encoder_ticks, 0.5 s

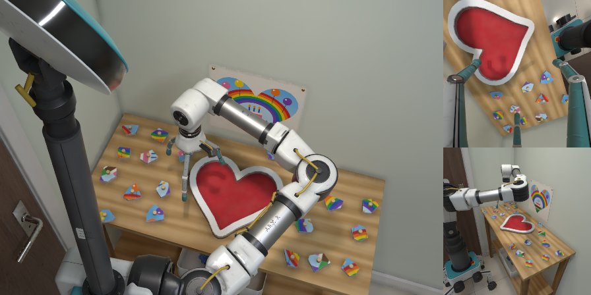R joints 108 39 -88 104 -79 96 126, 487 -85 157, 0 0 -100, -50 87 0, 175, tips 0 -96 200, 83 48 200, -83 48 200. Torso joints 255. Base. Camera -310 -299 1472, 56 9 -82, 19 -98 2
3281,2489,1043,3229,1146,3145,3482,175,0,-96,200,83,48,200,-83,48,200,255,0,0,2048

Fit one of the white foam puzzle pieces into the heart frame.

3256,2449,1029,3224,1119,3117,3509,145,0,-77,200,67,39,200,-67,39,200,255,0,0,2048
